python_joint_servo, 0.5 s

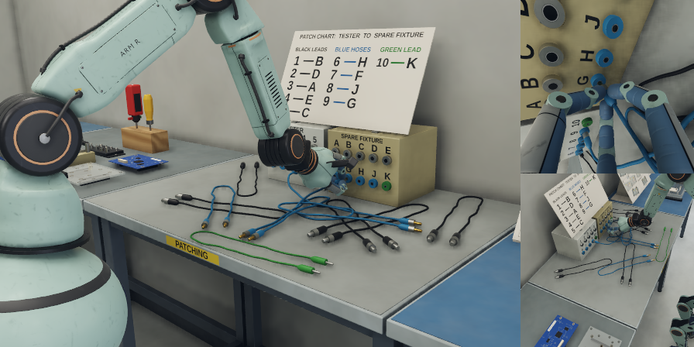R joints 12 41 112 155 44 29, 639 -72 53, 87 10 -48, -49 25 -83, 7, tips 0 -11 146, 11 3 145, -12 5 145. Torso joints 272. Base. Camera -370 -846 415, 67 69 -26, 71 -70 -4
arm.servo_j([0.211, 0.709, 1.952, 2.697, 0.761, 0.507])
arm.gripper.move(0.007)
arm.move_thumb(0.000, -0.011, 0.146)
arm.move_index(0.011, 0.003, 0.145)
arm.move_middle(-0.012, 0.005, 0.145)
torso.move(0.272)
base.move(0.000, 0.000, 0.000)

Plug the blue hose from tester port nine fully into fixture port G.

arm.servo_j([0.207, 0.718, 1.922, 2.693, 0.741, 0.517])
arm.gripper.move(0.000)
arm.move_thumb(0.000, -0.011, 0.147)
arm.move_index(0.002, 0.001, 0.140)
arm.move_middle(-0.003, 0.003, 0.141)
